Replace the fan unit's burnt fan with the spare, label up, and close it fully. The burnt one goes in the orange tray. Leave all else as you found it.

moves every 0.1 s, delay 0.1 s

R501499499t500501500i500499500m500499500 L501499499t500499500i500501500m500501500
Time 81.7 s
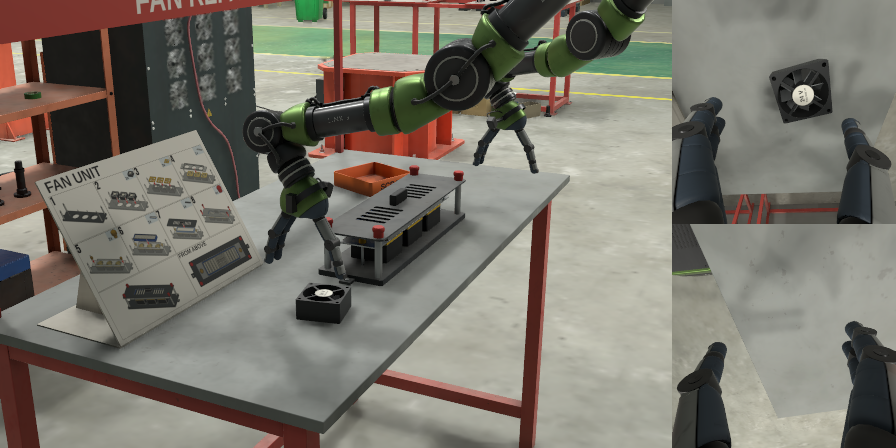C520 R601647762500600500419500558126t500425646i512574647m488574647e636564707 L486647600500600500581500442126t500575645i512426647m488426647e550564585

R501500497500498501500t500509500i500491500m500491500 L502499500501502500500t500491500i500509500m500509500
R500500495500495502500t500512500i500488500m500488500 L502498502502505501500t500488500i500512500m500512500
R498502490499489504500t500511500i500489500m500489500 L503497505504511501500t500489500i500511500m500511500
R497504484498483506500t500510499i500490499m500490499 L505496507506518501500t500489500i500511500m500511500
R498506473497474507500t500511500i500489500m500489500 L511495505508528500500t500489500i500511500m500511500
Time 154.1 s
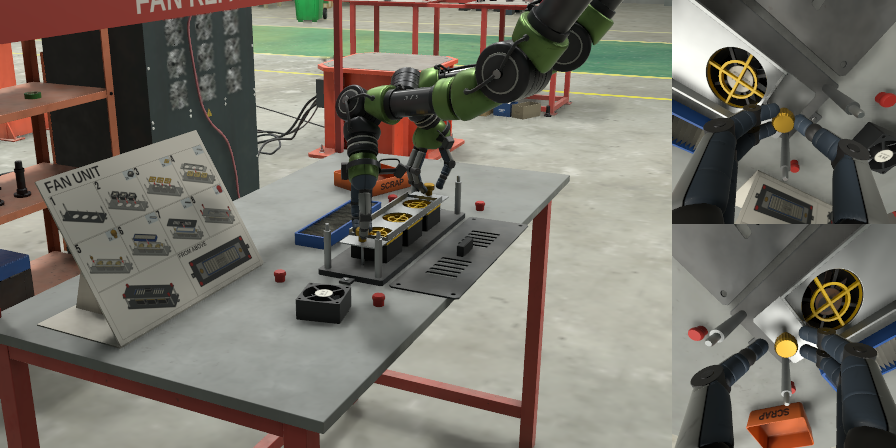C520 R551649725499600500408499460034t500474645i512525646m488525646e616567693 L511649648499600501515501401015t500518644i512487645m488485645e576567613

R502497499499567500500 L504498498500432499500
R502497499499567500500 L504498498500432499500
R503498498499566500500 L504498499500432499500t500477489i500517492m500519492
R502498498499566500500 L504498499500432499500
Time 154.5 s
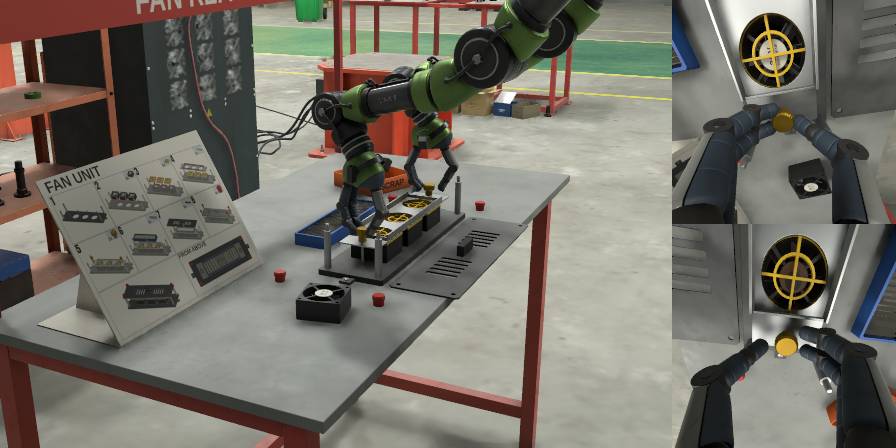C520 R551649725500600501406499535034t500474645i512525646m488525646e611561700 L511649648499600500580501440015t500517644i512486645m488485645e567561614

R502498499499567500500 L504498499501432499500
R502498499499567501500 L504498499501432499500
R502498499499567501500 L503498499502432499500
R502499499500567501500 L503498499502432499500
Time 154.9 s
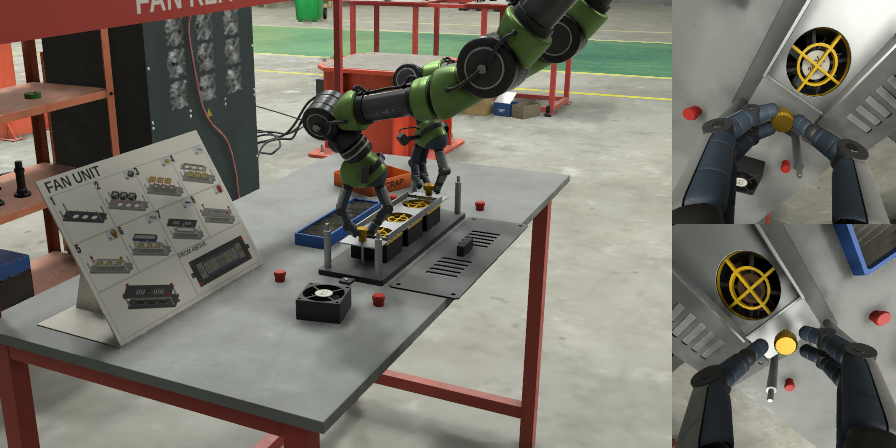C520 R551649724500600501456499590034t500474645i512525646m488525646e616564703 L511649649499600499599501513015t500517644i512486645m488485645e567563608

R501499499500567501500 L503498499502432499500
R501499498499567501500 L503498499501432500500
R501498499499567501500 L503498499501432500500
R501498499500567501500 L503498499502432500500
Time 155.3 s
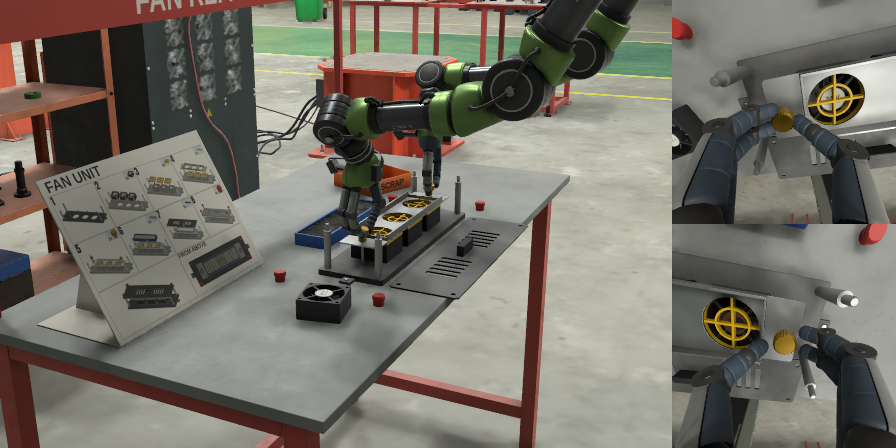C520 R551649724501600500531499595034t500474645i512525646m488525646e629572700 L511649649500600498562501578015t500517644i512486645m488485645e576571600

R501498500500566501500 L503498499502432500500
R501499500501566501500 L503498499502432501500
R501499500501566501500 L504498499501432501500
R501499500501565502500 L503498499501433502500
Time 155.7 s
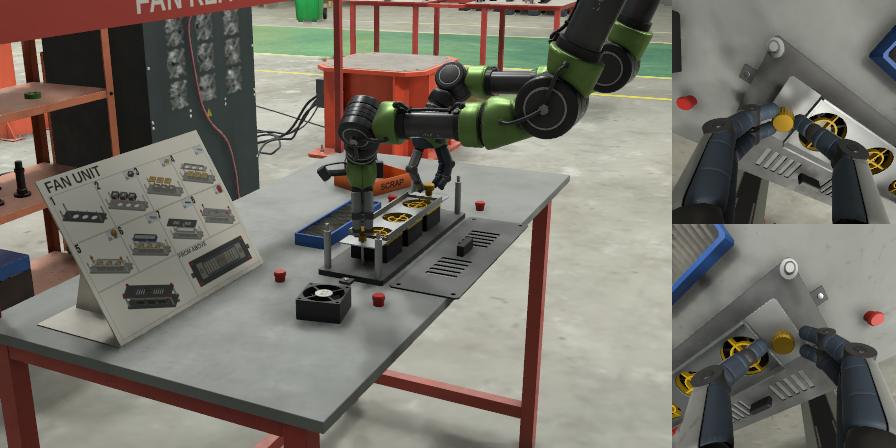C520 R551649725502600499588499547034t500474645i512525646m488525646e640578693 L511649649501600499490502599015t500518644i512486645m488485645e588577594

R501498500501558502500 L503498499502440502500
R501498500502548502500 L503498500502451502500
R500498500502531502500 L503497500502469502500
R500499499501516501500 L503497500501484502500
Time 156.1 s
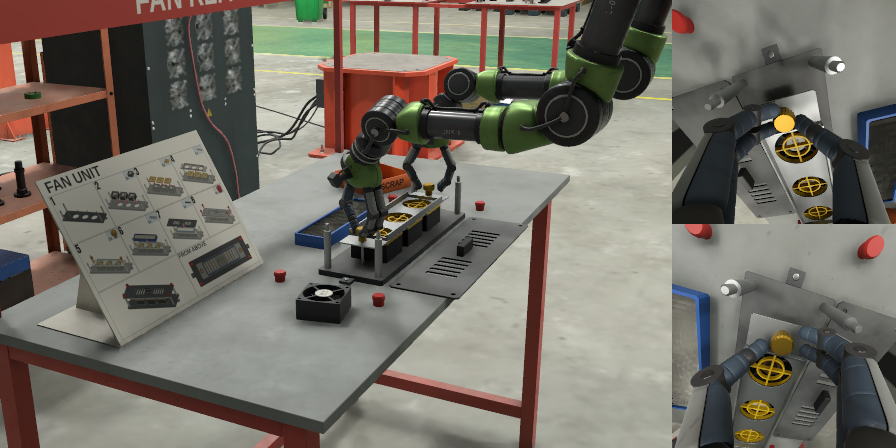C520 R551648725500600499599499485034t500474645i512525646m488525646e647580687 L511649648501600500431501572015t500519645i512487645m488486645e597580592

hold
hold
R502499500
hold
R502499500500498500500t500507500i500492500m500492500 L503498500500503501500t500487495i500508497m500509496
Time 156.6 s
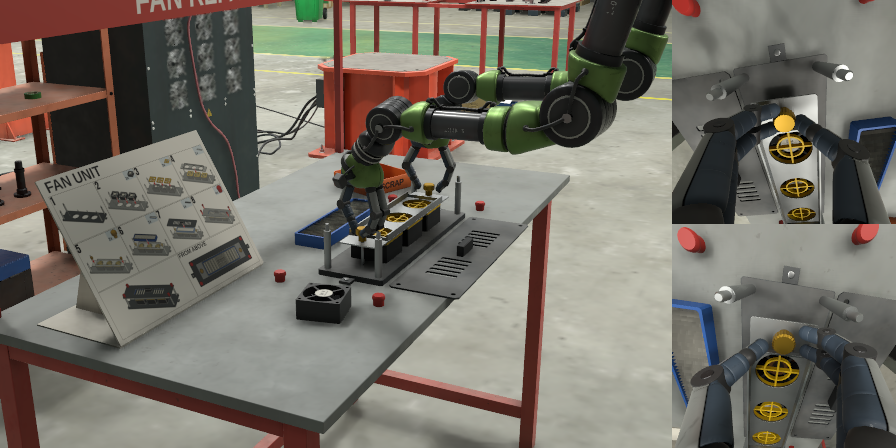C520 R551649724500600500597500477034t500474645i512525646m488525646e647581686 L511649648500600500425500566015t500519645i512487645m488486645e598580591

R502499500500494500500t500502500i500498500m500498500 L503498500500507500500t500499500i500501500m500501500
R502499500500484500500t500510497i500492498m500492498 L503498500500519500500t500501500i500499500m500498500
R502499500500471500500t500504500i500495500m500495500 L503498501500535500500t500502500i500497500m500497500
R502499500500457500500t500499501 L502498501500550501500t500502499i500496500m500495500
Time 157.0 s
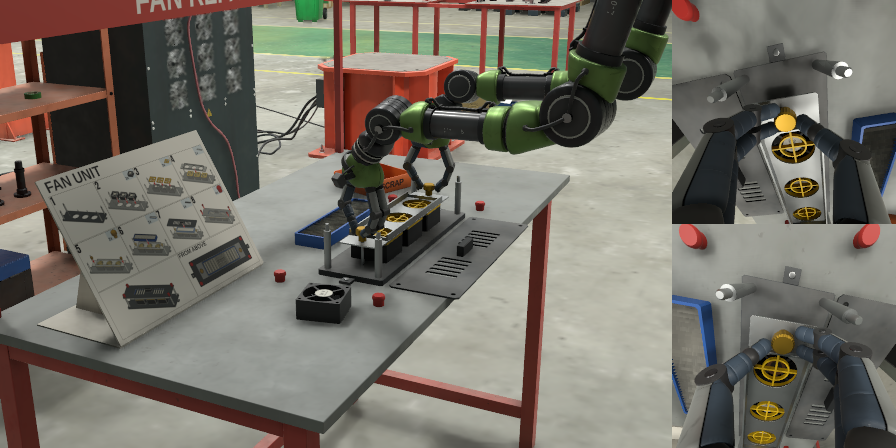C520 R551648724500600500599500483025t500478645i512520646m488520646e647580687 L512648648501600500430501571018t500522645i512487645m488486645e597580591

R502500499500445500500m500497501 L501498501501560501500t500503499i500492500m500493500
R501500498500437500500t500505498i500498499m500498499 L499498500501564501500t500504500i500491501m500493501
R500499498499434501500t500517494i500491496m500491496 L499498501502566501500t500503500m500494501
R500498499499433501500t500526489i500484493m500484493 L499498501501567500500t500500501i500496501
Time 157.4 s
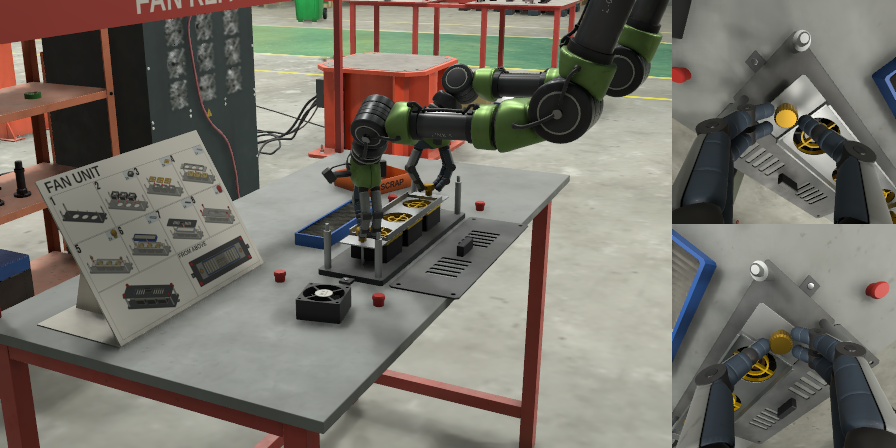C520 R552649724501600501593499538022t500477646i512516646m488515646e643579691 L512648648500600499484501599028t500525645i512480645m488480645e591579593

R501498500499432500500t500524489i500482492m500485493 L500498500501567500500
R502498500499432500500t500523489i500480491m500486494 L501498500501567499500
R502497499499432500500i500479491 L502498499500566499500m500499501
R502497499499433500500m500487495 L501498499500566499500
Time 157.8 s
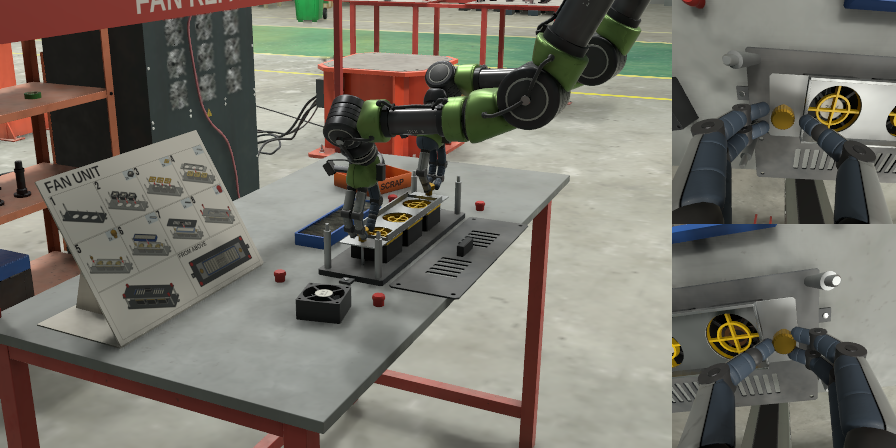C520 R551649724500600501540499592014t500482644i512516646m488511644e632574698 L512649648499600500557501582032t500526646i512476646m488477646e579573598

R501497499499432499500t500520491i500481492m500489496 L501498499500566500500
R501497498500432499500t500521491i500480492m500488495 L501498499500567500500
R502497498500432499500t500522490i500479491m500487494 L502498499499567500500
R502497498500433499500 L501498498499567500500
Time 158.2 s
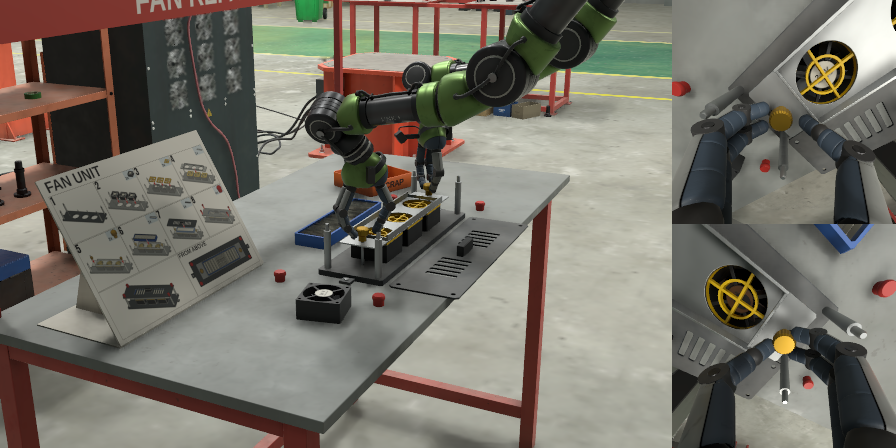C520 R551649725499600501464499593014t500482644i512516646m488511644e619566703 L512649648499600501598501520033t500525646i512476646m488476647e569566605

R502497498500433499500 L502498498499566500500
R502497497500432499500 L502498498499566500500
R503497497501432499500 L501498498499566500500
R503497497501432499500 L502498498499567500500
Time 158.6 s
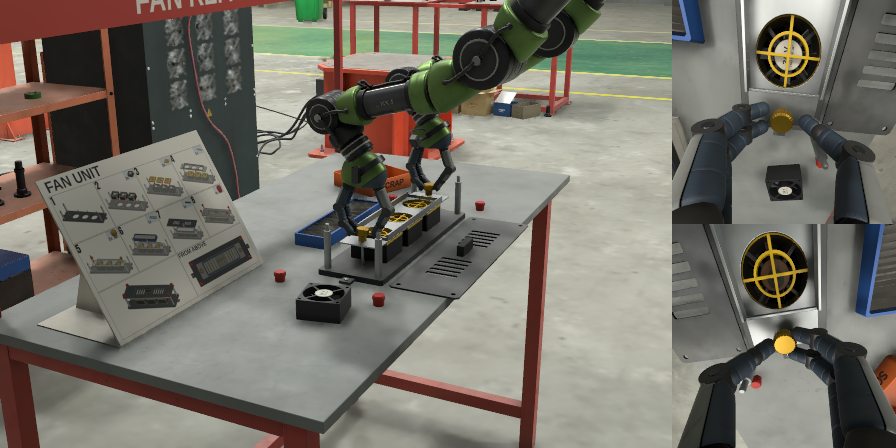C520 R551649725498600500410499543014t500483644i512516646m488511644e611561701 L512649648499600501585501447033t500525646i512476646m488476647e566561613

R503497497501432499500 L502498497499567500500
R503497497501431499500 L502498497499567501500
R504497496502431499500 L501498498499567501500
R504497497502431499500 L501498498500567501500
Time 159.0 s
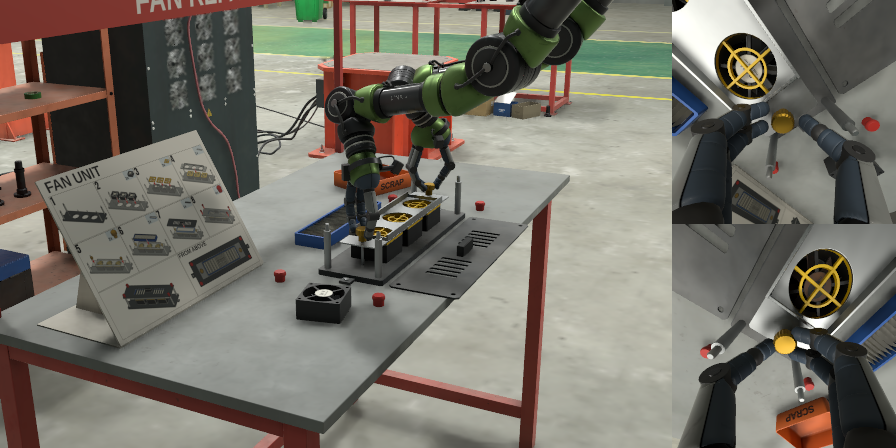C520 R551649726499600499405498467014t500483644i512516646m488511644e614564695 L512649648501600501524501403033t500525646i512476646m488476647e573565614

R504498497502432499500 L501498498500567501500
R505498497502432499500t500522489i500480492m500485494 L502498498500567501500
R505498497502432500500 L502498499500567502500
R505498497502432500500 L502499499500566502500
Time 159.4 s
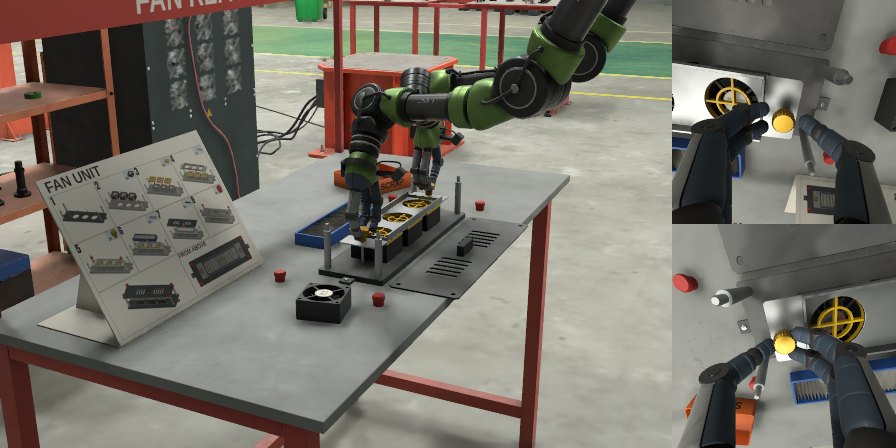C520 R550649725500600499455499410014t500483644i512516646m488511644e625572689 L511648648501600501450501413033t500525646i512476646m488476647e585573608

R505498498502432500500 L502499500500566501500
R506498498501432501500 L501499500501566501500
R505498499501432501500 L501498500501567501500
R505498500501436501500 L501498500502562502500
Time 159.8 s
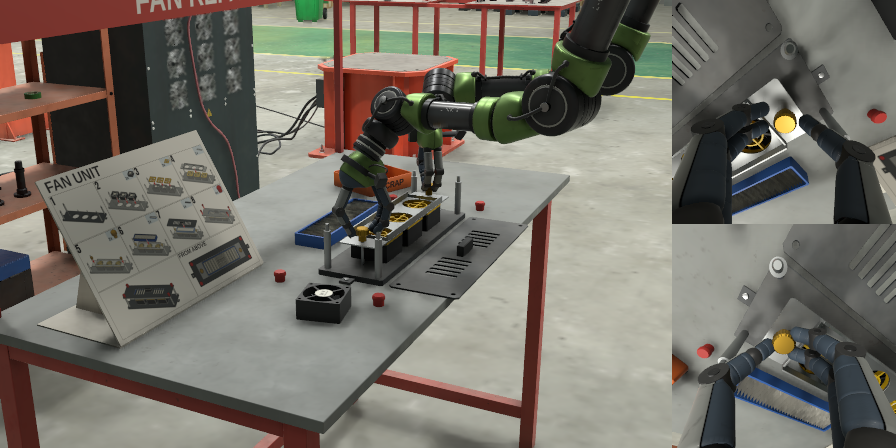C520 R550649725501600499531498405014t500482644i512515646m488510644e638578686 L512649648502600499404501472033t500525646i512476646m488476647e594578599

R505497501502445502500 L501498500502554502500
R504497501502460502500 L500498500502539502500
R504497502501477502500 L500498500501522501500
hold
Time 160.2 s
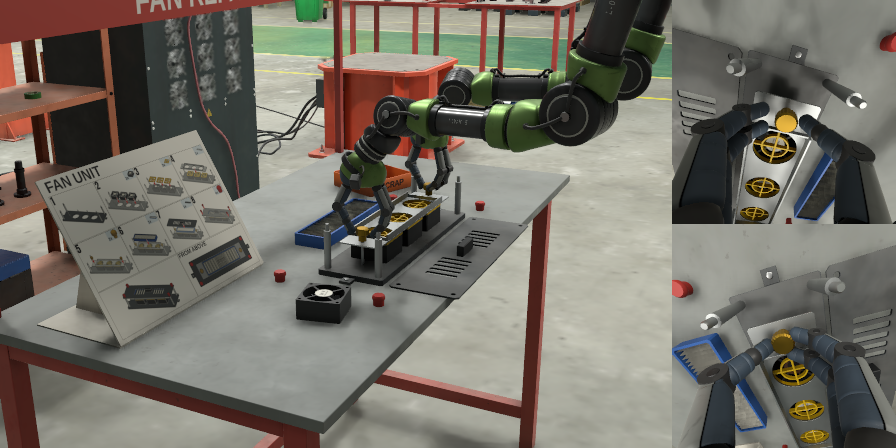C520 R550649724501600500582499443014t500481644i512515646m488509644e646580686 L512648648500600500406500535033t500525646i512476646m488476647e599580593

hold
hold
R503497502501500501500
R503497502501501501500t500519493i500487495m500491496 Lt500495500i500503501m500505500
R503498502501505501500t500506498i500495499m500497499 L502499500500497500500i500510501m500506500
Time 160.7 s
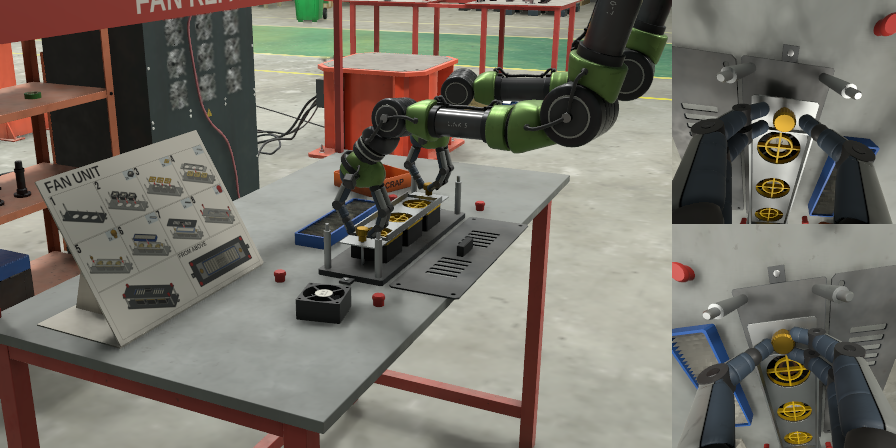C520 R550649724500600499587499451014t500481644i512515646m488510644e647580686 L511648648500600500409500543033t500525646i512476646m488476647e599580592

R503498502500512501500t500499500i500501500m500501500 L502499500500491500500t500495500i500506500
R504498502500527500500t500498500i500502500m500502500 L502499500500478500500t500494500i500506500m500506500
R503498502500542500500t500498500i500504500m500503500 L502499500500465500500t500497499i500502499m500502499
R503499502501555500500t500497500i500505500m500504500 L502499500500453500500t500489496i500508497m500508497
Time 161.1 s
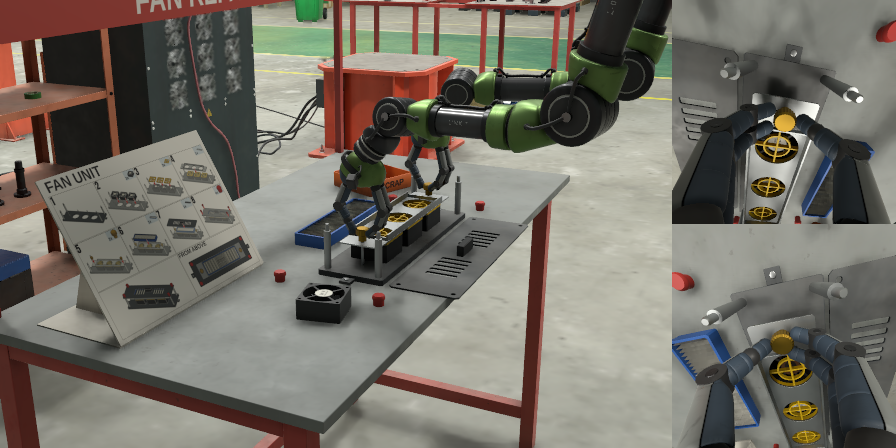C520 R551648724500600499581499441018t500478645i512515646m488511645e646580685 L511648648500600500406500534022t500521646i512483647m488481647e598580593

R502499502501562501500t500496500i500507501m500511501 L502499499500445500500t500480491i500514494m500513494
R501498501501565501500t500495500m500513501 L501499498500441500500t500475488i500516493m500516493
R500498500501566500500t500497500i500504500m500512501 L502499498499440500500t500474487i500516493m500514494
R500497500501567500500t500501501i500503500m500505501 L503498498499440500500
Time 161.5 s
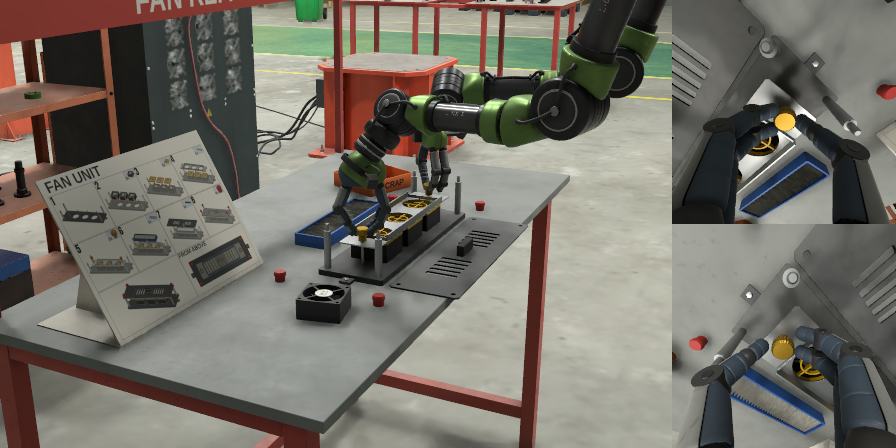C520 R552649725500600499528499404031t500473645i512522647m488521646e640578686 L511648649501600501403501478015t500519645i512486645m488487644e595579598

R501498500501567499500t500502500m500500501 L503498497499440500500
R501497500501566499500m500498500 L503498497499440500500
R502498499500566499500t500501500 L504498497499440500500t500476489
R502497499500566499500 L504498497499439499500
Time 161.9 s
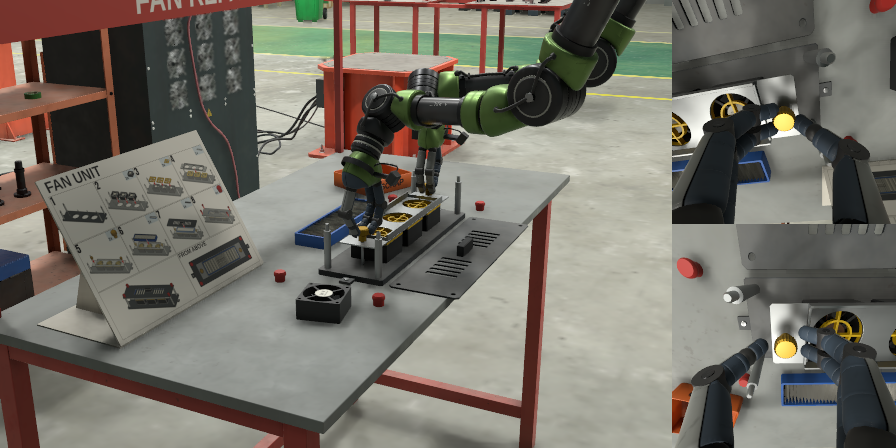C520 R551649725499600500453499412034t500474645i512524646m488525647e626573688 L511648648500600502439501421015t500518644i512486645m488487645e587574606

R502498499500566499500 L505498497499439499500
R502498499500566499500 L505497497499440498500
R502498499499566500500 L505497498499440498500
R502497498499566500500 L505497498499440498500t500478489i500518492m500515494
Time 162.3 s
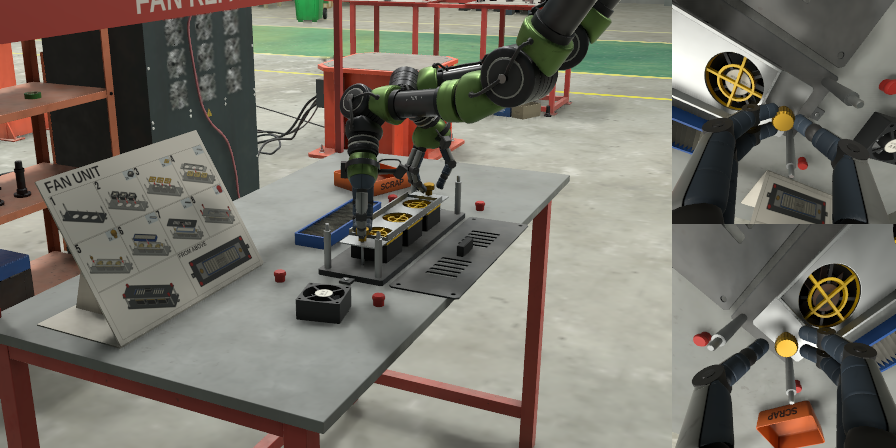C520 R551649725499600501405500468033t500474645i512524646m488525646e614565694 L511648648498600501503501400015t500518644i512485645m488486645e577567613

R502497499499566500500 L505497499500440498500
R502498499499566500500 L505497499500440499500
R502498499499566500500 L505497499500440499500
R502498499499567501500 L505497499500440498500
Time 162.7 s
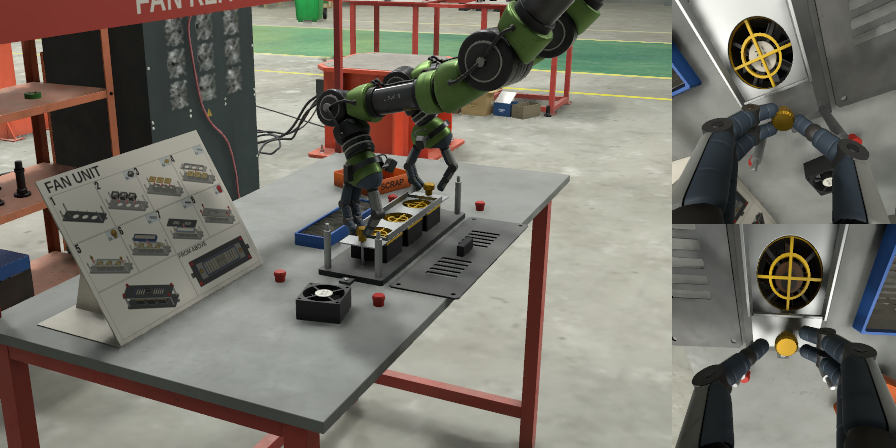C520 R551649724500600501409499541033t500474645i512524646m488525646e611561701 L511648648498600501565502424015t500517644i512485645m488486645e568561614

R502498499499567501500 L505497500501440498500
R502499499499567501500 L505497500501439498500
R502499499499566501500 L505497500501439499500
R502499499499566501500 L504497500501440499500
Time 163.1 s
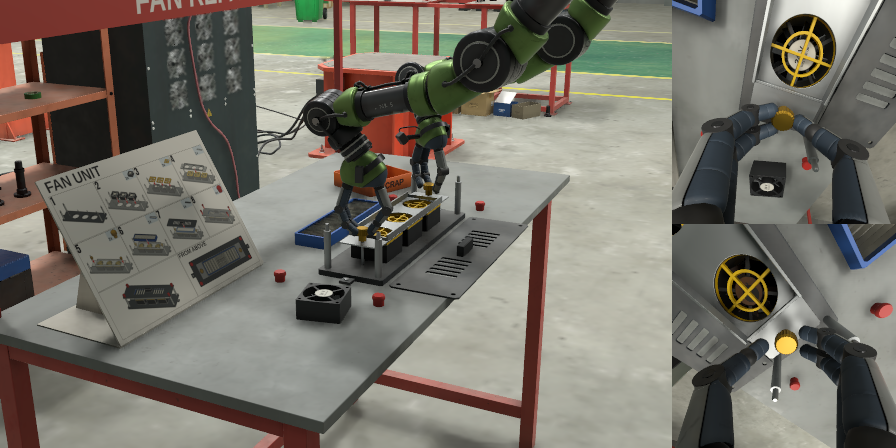C520 R551648724500600501463499593033t500474645i512524646m488525646e619566702 L511648648498600500599502483014t500517644i512485645m488486645e566562610

R501499499499566501500 L504497500501440499500
R501499499499566501500 L503497501502440499500
R501499500500566501500 L503498501502440499500
R501499500500566501500 L502498501502440499500
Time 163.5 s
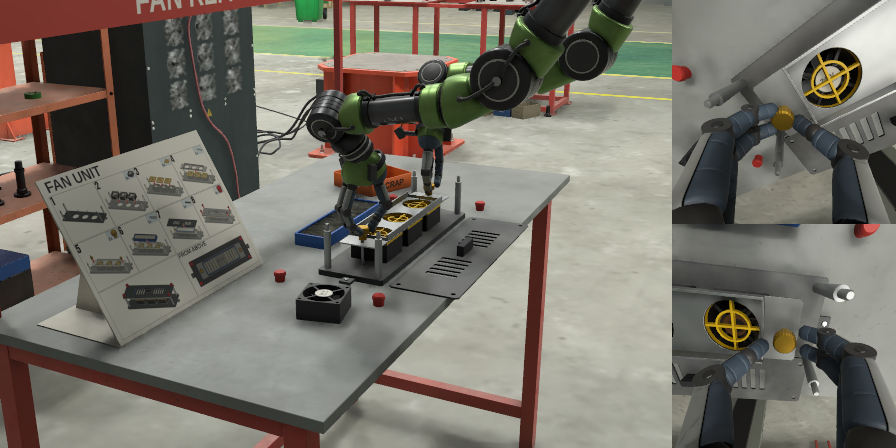C520 R551648724501600500537499593033t500474645i512524646m488525646e631573699 L512648648499600499587502549014t500517644i512485645m488486645e572569602

R500499500500567501500 L502498500502440499500t500479491i500520492m500516493
R500499500501567501500 L502497500502439500500
R500499500501565501500 L502497501501441500500
R500499500501557502500 L501497501501447501500
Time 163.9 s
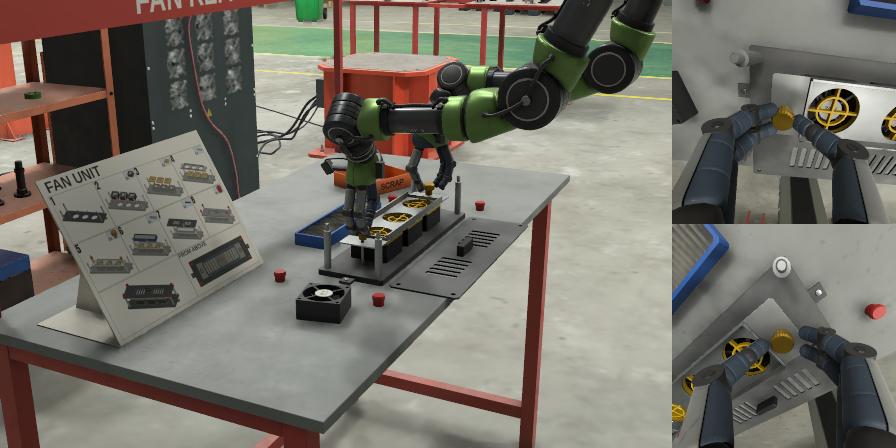C520 R551648724501600499591499541033t500474645i512524646m488525646e642579692 L512648648500600499536501593014t500517644i512485645m488486645e583575596

R500498500501547502500 L501498501501457501500
R499499500501530502500 L500498501502472501500
R500499500501516501500
hold
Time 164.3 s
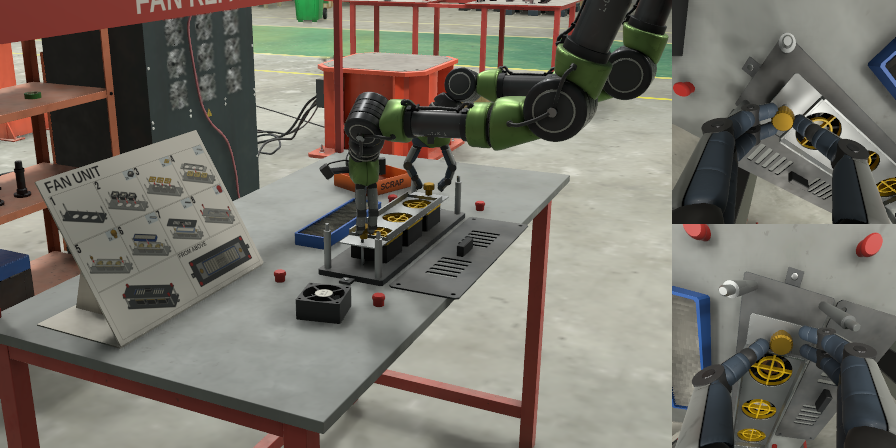C520 R551648725500600499599500485033t500474645i512524646m488525646e647580687 L512647649500600500484500599014t500517644i512485646m488486645e591579593

hold
hold
hold
hold
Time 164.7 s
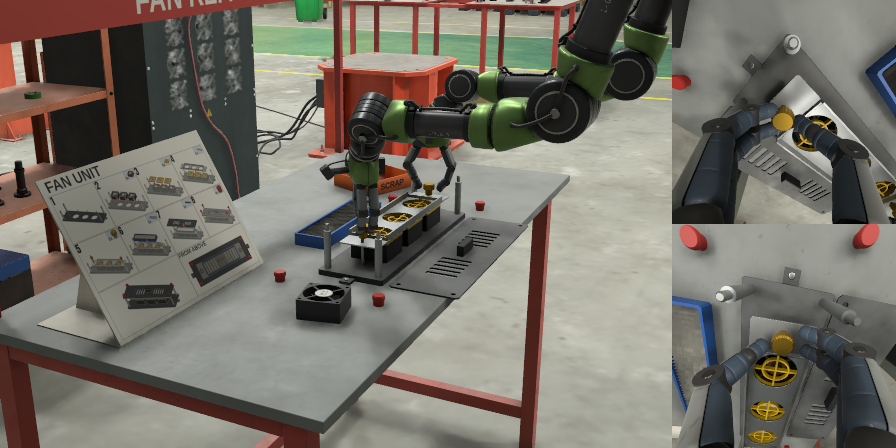C520 R551648725499600500598500480033t500474645i512524646m488525646e647580687 L512647649500600501480499598014t500517644i512485646m488486645e592579592

L501499499
L500499498
hold
hold
hold
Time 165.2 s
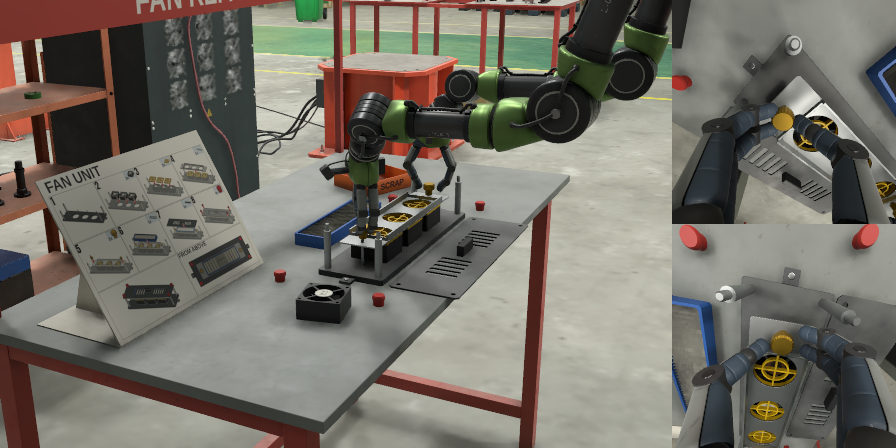C520 R551648725500600500598500480033t500474645i512524646m488525646e647581687 L512647648500600501480499598014t500517644i512485646m488486645e592579592

R501499500500496500500t500504500i500496500m500496500 L501498500499513500500
R501499499500490500500t500505500i500490500m500490500 L502497500499527500500
R501499499500477500500t500505500i500495500 L501495500500541500500
R501500499500464500500t500501500i500495500m500495500 L500495500500549500500
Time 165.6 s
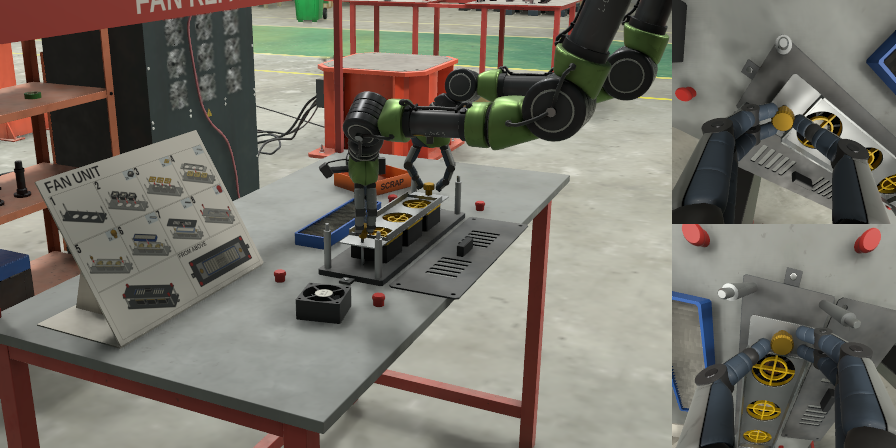C520 R551648725500600500599500486025t500477646i512519647m488519647e647580687 L512647648500600500498500600014t500517644i512485646m488486645e590578593

R501499499500451500500t500503499 L497495501500553500500
R501499499500442500500t500511496i500493497m500495497 L495495503500554500500
R501499499500436500500t500520492i500486495m500488495 L494495504500554499500t500480492i500520491
R501498500500434501500t500526488i500482492m500483492 L495495503500554499500
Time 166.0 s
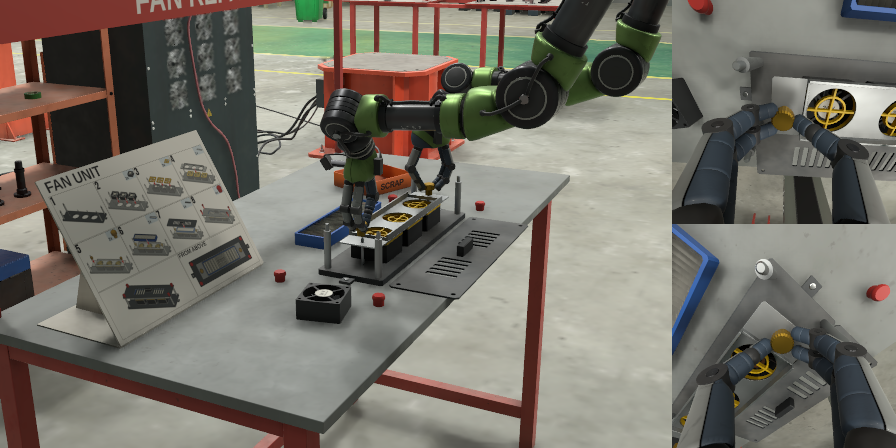C520 R551648724501600501592499540018t500480645i512516646m488514645e644579690 L510646649499600500554501584014t500517644i512485646m488486645e580574597

R502498499499433501500i500482492m500487494 L497496502500554499500
R502497499499433500500i500480492m500487495 L500497500500554500500
R502497499499433500500 L501497500500554500500
R502497499499433500500t500520491i500482493m500489496 L502497499500554500500
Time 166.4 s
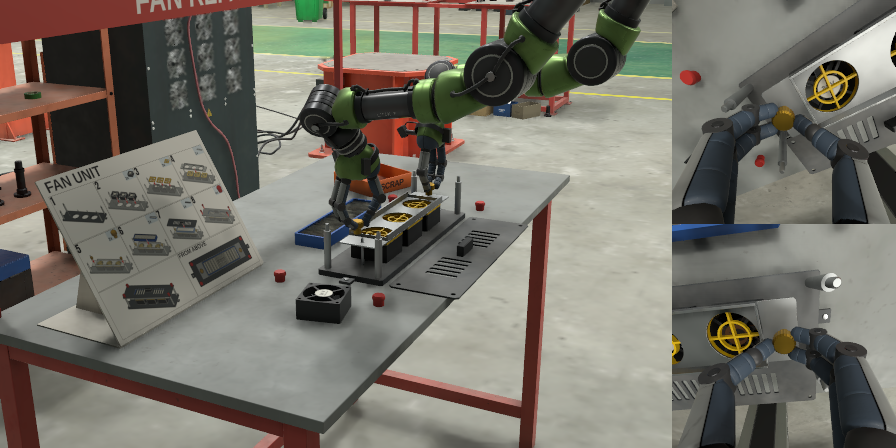C520 R551649724500600501538499593014t500482644i512516646m488511644e634575697 L509645650499600500593501536015t500517644i512485645m488487645e568566604

R502497499499434500500t500515494i500485494m500492497 L501497499499554499500
R502497498500434499500 L501498499499554499500
R502497498500434499500t500516494i500484494m500491497 L501497499499554500500
R502497498500433499500t500519492i500482493m500489495 L502497499500554500500
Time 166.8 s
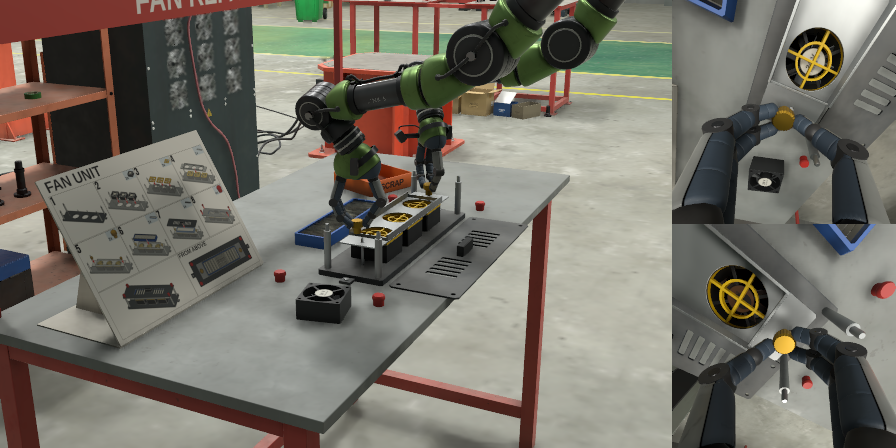C520 R551648725499600501464499593015t500482644i512516646m488512644e621567702 L509645650500600500597500475015t500517644i512485645m488487645e562559611

R503497498500433499500t500521491i500480492m500486495 L502497498500554500500
R503497498500433499500t500522490i500479491m500485494 L502498498500554500500
R503497498500433499500i500478491m500485493 L502498498499554500500
R503497497501433499500t500521490 L502498499499554500500
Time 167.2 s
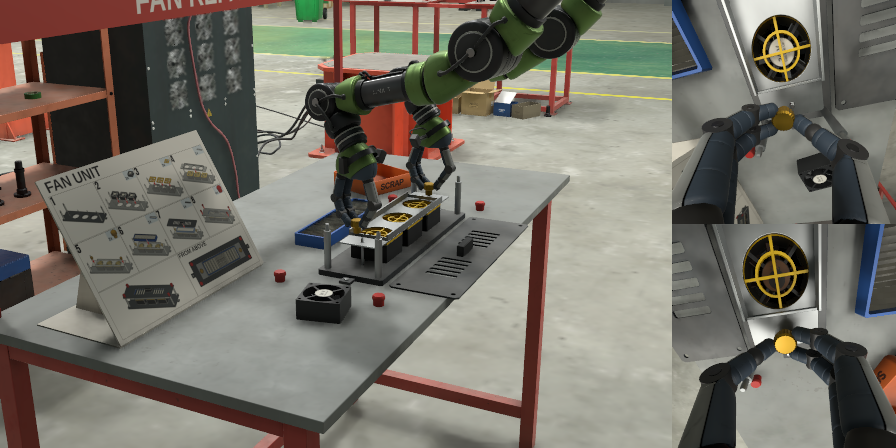C520 R551648725498600500409499542014t500483644i512517646m488512645e612561702 L508645650500600501564501423015t500517644i512485645m488487645e564558616

R503497497501433499500 L502498498499554500500
R503496497501433499500 L502498498500554501500
R503496497501433499500 L502498498500554501500
R503496497501433499500 L502498498500554501500
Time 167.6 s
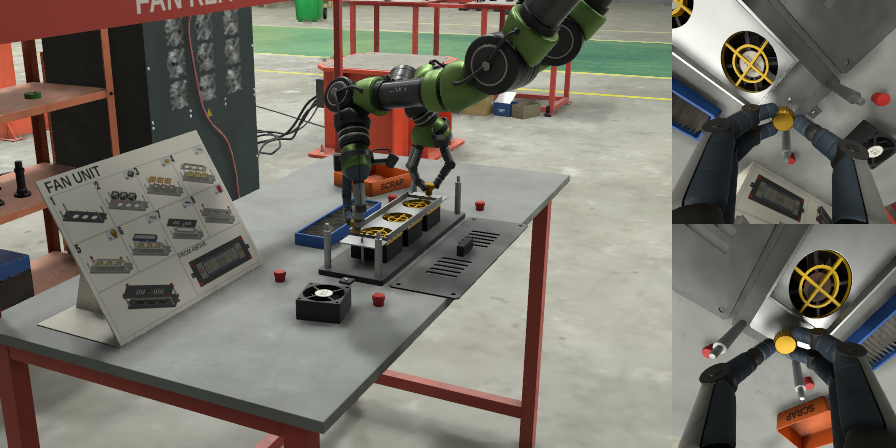C520 R551648725499600499405498468014t500483644i512517646m488512645e614564695 L508645650500600501508500400015t500517644i512485645m488487645e572564615

R504495497502433499500 L502498498500554501500
R504495497502434500500 L502498498500553501500
R504495497502441500500t500522489i500481492m500485494 L502498498499547501500
R505494498502451500500 L502498498499539501500
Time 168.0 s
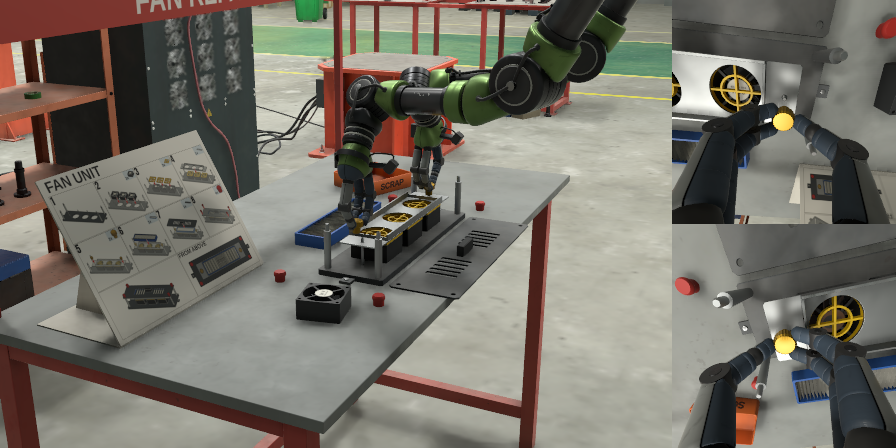C520 R550648725500600499453499412014t500483644i512516646m488512645e624571689 L508645650500600501449501414015t500517644i512485645m488487645e582571610

R505495498501468500500 L502498498500525501500
R504497499
Rt500518492i500482493m500487495
Rt500514494i500485494m500491496 L499500501500501500500
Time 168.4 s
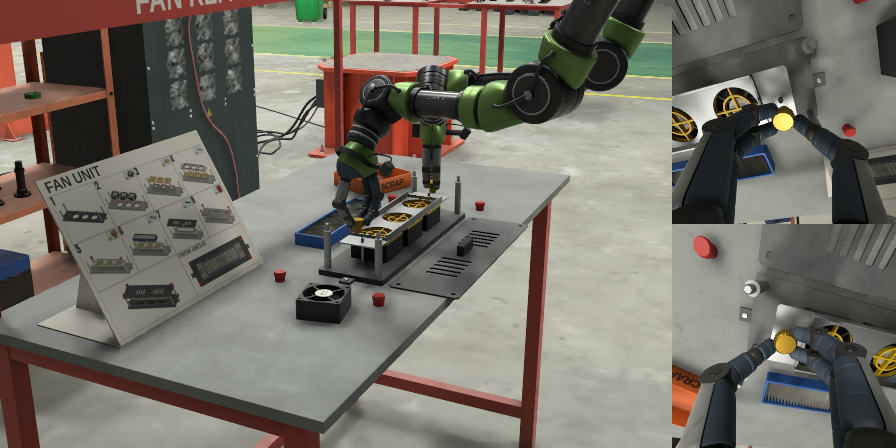C520 R552647724500600500486500401014t500484644i512517646m488513645e632576687 L509644649500600500427500432015t500517644i512485645m488487645e587574606

hold
Rm500490496 L500499500
hold
hold
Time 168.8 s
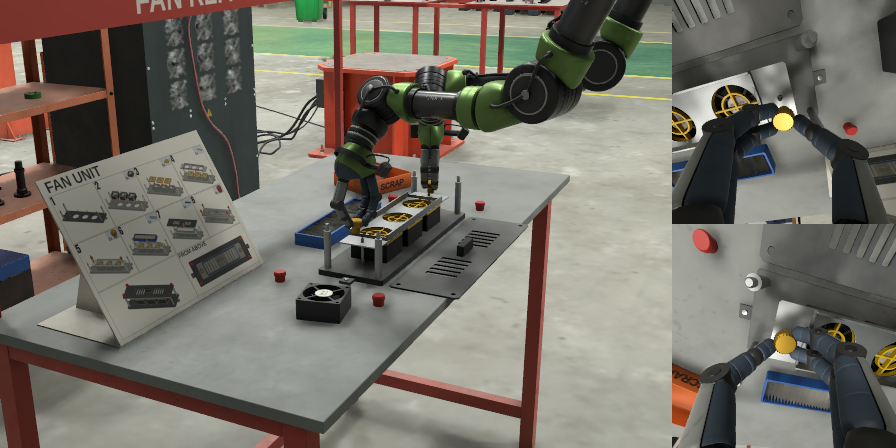C520 R551647725500600500487500401014t500483644i512517647m488513645e632576687 L508644650500600500426500432015t500517644i512485645m488487645e586574606

R501498498 L503498498
hold
hold
hold
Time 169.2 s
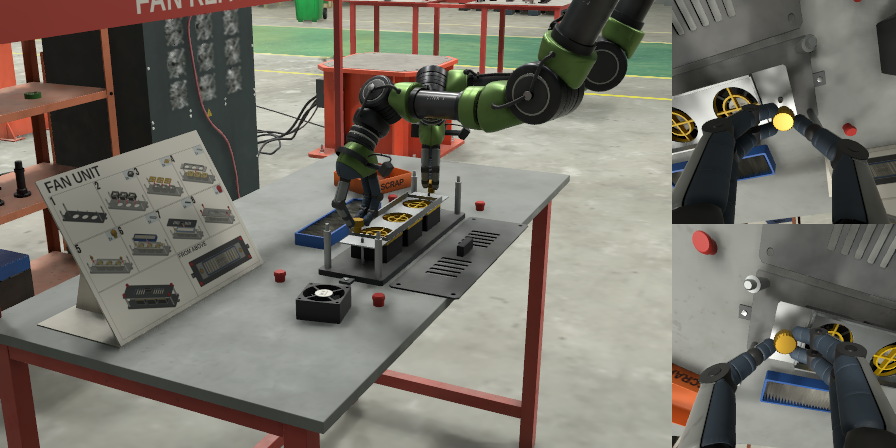C520 R552647725500600500487500401014t500483644i512517647m488513645e632576687 L509644649500600500426500432015t500517644i512485645m488487645e587574606

hold
hold
hold
R502491499 L501494499
R502483501 L500487499i500521490m500516492
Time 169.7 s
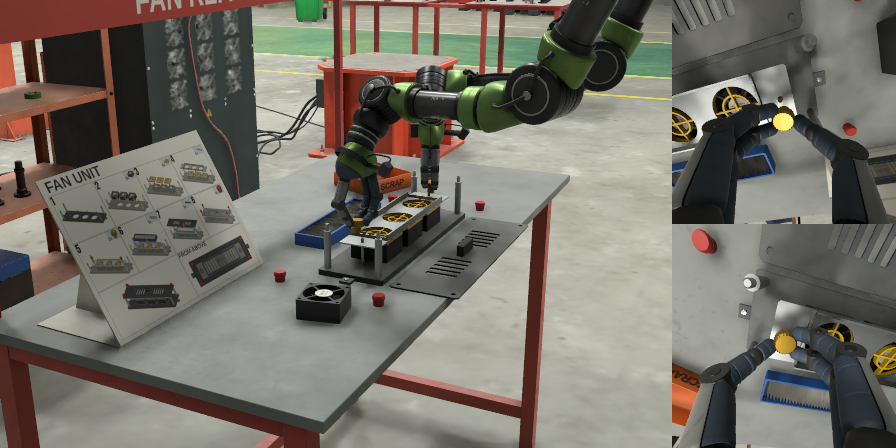C520 R551647725500600500487500401014t500483644i512517647m488513645e632576687 L508644649500600500426500432015t500517644i512485645m488487645e587574606

R506476507 L497473496500503500500
R513473517 L491463489500508500500
R525480534t500517493i500483493m500488495 L475468473500520500500
R536489548t500519492i500481492m500486495 L460482457500532500500
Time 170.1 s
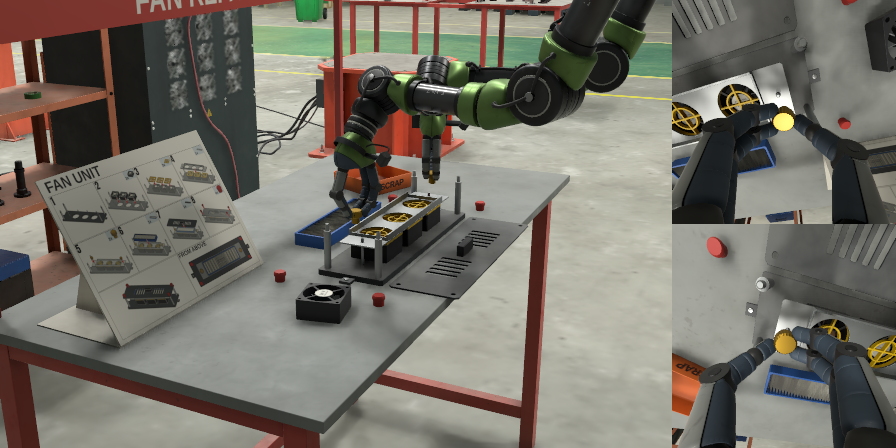C520 R553641727500600500487500401014t500483644i512517647m488513645e634576687 L507637648500600500424500435014t500518645i512486645m488487644e587575604

R542499558501500500500t500521490i500479491m500484493 L449498447500539500500
R542507558 L447510446500540500500
R534522547m500485493 L458529457500531501500
R525538533 L472546471500521501500
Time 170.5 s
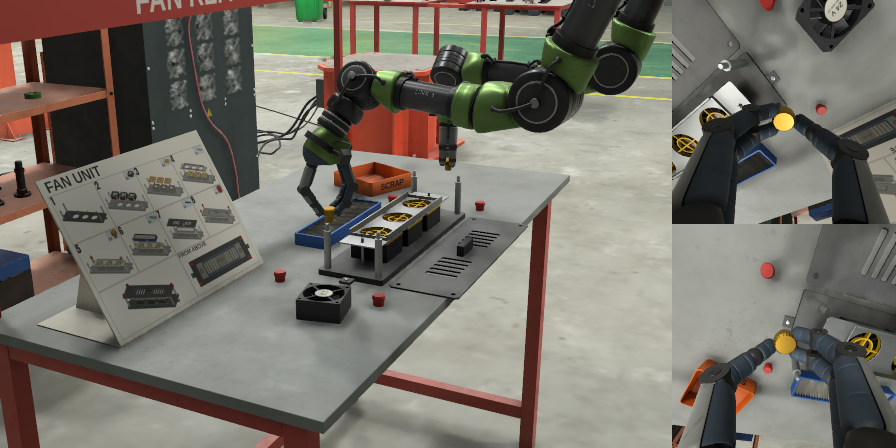C520 R565639744500600500487500401014t500484644i512517646m488512645e641578690 L493634633501600500405501468014t500518645i512486645m488487644e585576597

R514550518 L487558486
R507552508 L496560494
R503545502 L501553499
R502536500 L502543500
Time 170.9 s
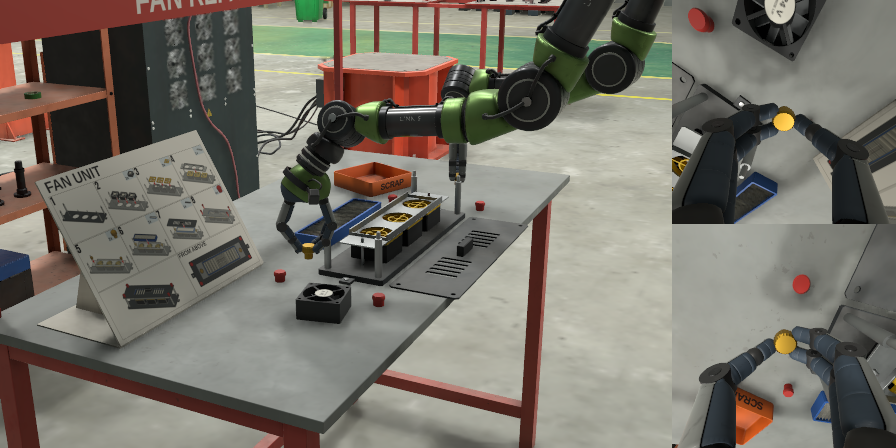C520 R570653753500600500487500401014t500484644i512517646m488512645e641578693 L485651626501600499401501486014t500518645i512486645m488487644e580574596

R501524499 L503530500501500501500
R501515499 L502519500
R501507499
L501503500
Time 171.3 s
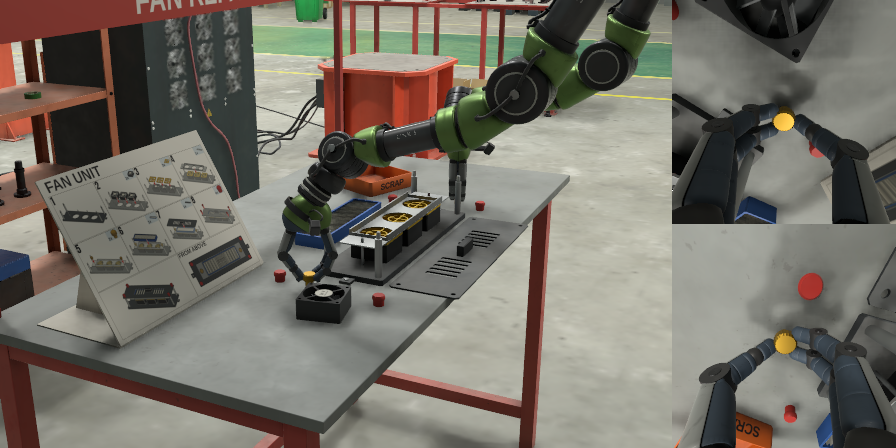C520 R571664753500600500487500401014t500484644i512517646m488512645e639577695 L486664626501600500401501486014t500518645i512486645m488487644e576572597

hold
hold
hold
hold
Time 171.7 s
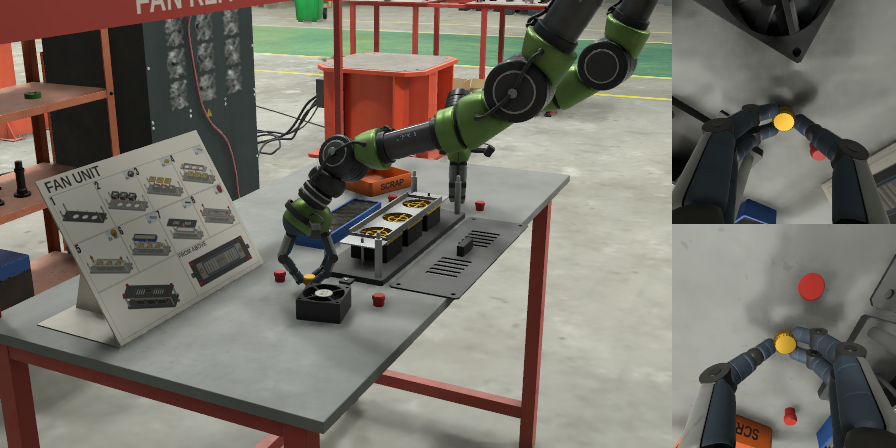C520 R571664753500600500487500401014t500484644i512517646m488512645e638577695 L486664626500600500401500486014t500518645i512486645m488487644e575571597

hold
R500501500
hold
hold
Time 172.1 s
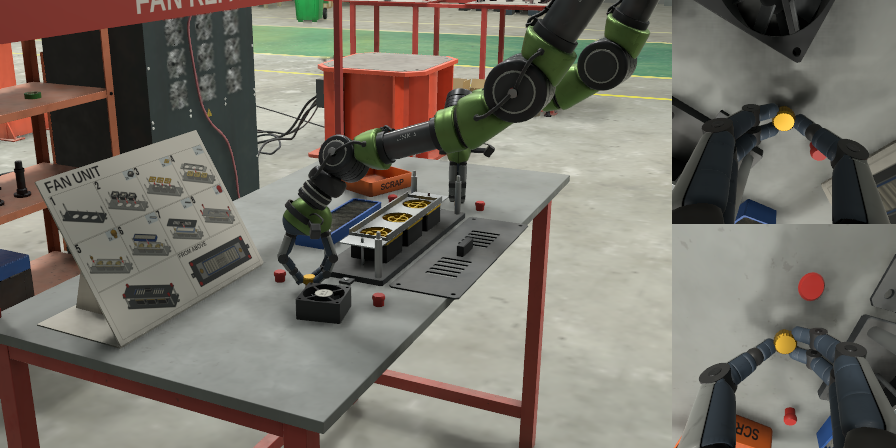C520 R571664753500600500487500401014t500484644i512517646m488512645e638577695 L486664626500600500401500486014t500518645i512486645m488487644e575571598

Li500520491m500515494
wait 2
Rt500511496i500489496m500492497 Lt500489496i500510496m500508497
Rt500500499i500499500m500499500 Lt500501500i500501500m500501500
Rt500499500i500501500m500501500 Lt500502500i500499500m500499500
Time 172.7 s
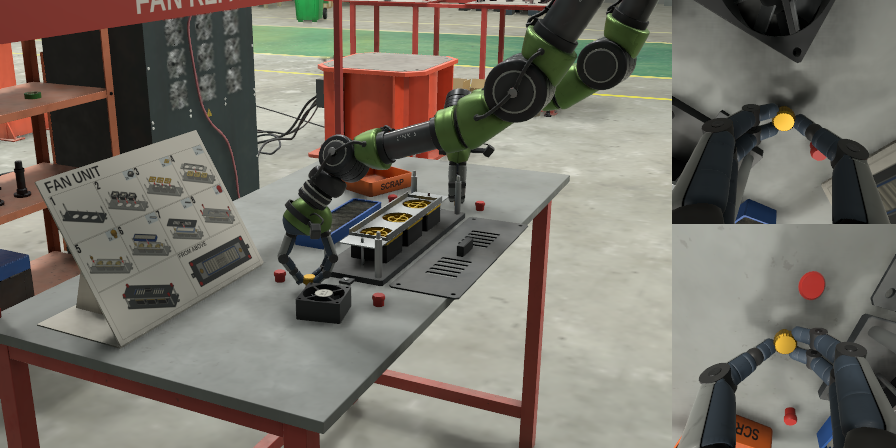C520 R570664753500600500487500401014t500483644i512517646m488512645e638577695 L486664626500600500401500486015t500518645i512486645m488487644e575571598

R501501500t500498500i500503500m500503500 Lt500502500i500497500m500497500
Rt500497500i500504500m500504500 Lt500503500i500496500m500496500
Rt500492501i500509500m500512501 L501500499t500507500i500490501m500490501
Rt500487501i500511500m500516501 Lt500511500i500487501m500486501
